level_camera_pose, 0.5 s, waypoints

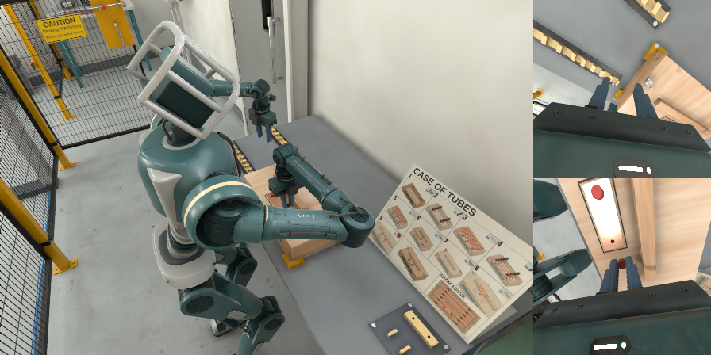R 8 803 777, 0 100 -1, 90 0 43, 14. L -69 749 1114, 0 100 2, 71 1 -70, 42. Base. Camera 941, -5 66 75, 100 8 0
R502701444500600499590500543014 L483687528500600502571501430042 B500500500

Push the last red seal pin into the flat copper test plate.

R495702453500600500590500543007
